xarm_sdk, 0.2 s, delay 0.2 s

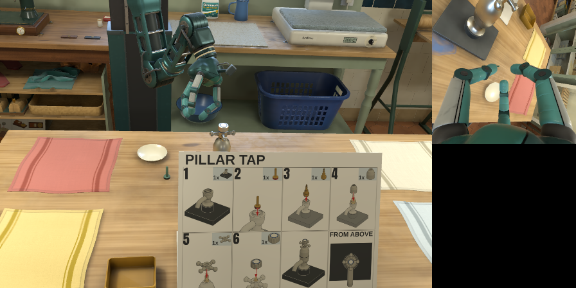R 456 125 184, 62 -34 -70, -11 -93 36, 30, tips 0 -23 153, 20 11 152, -20 12 152. Base. Camera 1394 -32 716, -81 19 -55, 19 98 7
arm.set_servo_cartesian([455.8, 124.6, 184.3, 153.2, -38.2, 10.5])
arm.set_gripper_position(172)
arm.move_thumb(0.0, -23.5, 152.5)
arm.move_index(19.8, 11.4, 152.0)
arm.move_middle(-20.3, 11.7, 152.2)
base.move(0.0, 0.0, 0.0)

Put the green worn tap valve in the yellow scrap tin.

arm.set_servo_cartesian([455.9, 124.7, 146.4, 153.2, -38.2, 10.4])
arm.set_gripper_position(174)
arm.move_thumb(0.0, -23.9, 152.3)
arm.move_index(20.1, 11.5, 152.1)
arm.move_middle(-20.7, 12.2, 152.0)
